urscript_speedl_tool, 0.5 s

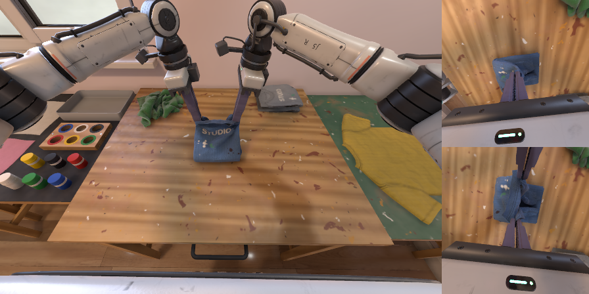R 51 340 409, -17 99 0, 1 0 100, 5. L -79 340 411, 17 98 0, 1 0 100, 3. Base. Camera 1307, 0 77 63, 100 0 0

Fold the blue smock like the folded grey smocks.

speedl(in_tool([-0.012, 0.071, 0.069, 0.00, 0.00, 0.00]), a=5) # right
rq_move(242) # right
speedl(in_tool([0.012, 0.073, 0.069, 0.00, 0.00, 0.00]), a=5) # left
rq_move(254) # left
set_base([0.000, 0.000, 0.000])
